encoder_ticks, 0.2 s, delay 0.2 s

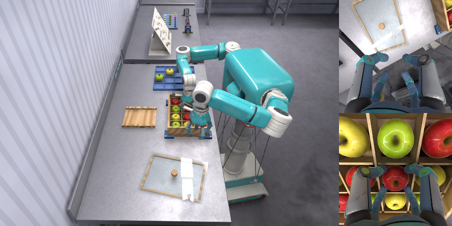R joints 84 31 -72 104 -94 91 56, 395 -44 51, 0 0 -100, -84 -54 0, 53, tips 0 -33 123, 32 0 123, 0 34 123, -34 0 123. L joints 109 79 -82 85 -67 105 -58, 467 386 295, 0 0 -100, 0 -100 0, 42, tips 0 28 123, 28 0 123, 0 -28 123, -28 0 123. Torso joints 392. Base. Camera 730 1081 1067, -14 -73 -67, -98 20 0
3004,2402,1232,3230,978,3080,2683,53,0,-33,123,32,0,123,0,34,123,-34,0,123,3294,2947,1115,3016,1281,3243,1383,42,0,28,123,28,0,123,0,-28,123,-28,0,123,392,0,0,2048

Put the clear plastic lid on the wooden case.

3052,2428,1276,3242,1043,3126,2686,55,0,-33,123,33,0,123,0,34,123,-33,0,123,3294,2947,1115,3016,1281,3243,1383,42,0,27,123,28,0,124,0,-28,124,-28,0,124,392,0,0,2048
